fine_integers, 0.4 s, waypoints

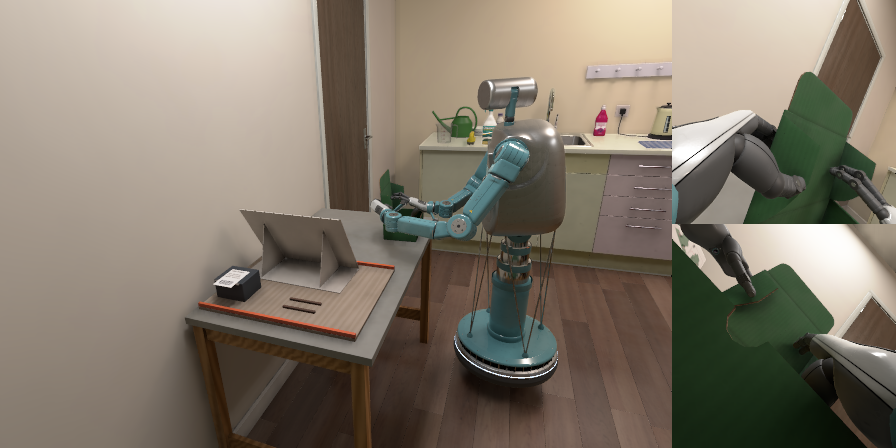R 532 -76 71, 83 -4 -56, 56 7 83, 96, tips 14 -36 105, 22 130 107, 4 130 108. L 582 64 154, -3 -97 -24, -94 11 -34, 34, tips 15 -16 125, 21 -65 125, 4 -63 125. Base. Camera 186 1810 771, 32 -87 -37, -95 -32 -6
53247,-7581,7054,15732,16538,7959,9600,1379,-3611,10547,2160,13003,10682,434,12997,10837,58213,6364,15424,11410,-16861,12895,3374,1470,-1570,12452,2073,-6539,12524,401,-6347,12534,0,0,0

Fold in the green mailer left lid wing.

53141,-7775,5856,15574,16381,8034,9600,1904,-4738,9539,2150,13013,10745,403,13056,10868,58463,5820,15424,11474,-16828,12949,2536,1468,-1693,12447,2072,-5800,12527,402,-5544,12538,17,48,2
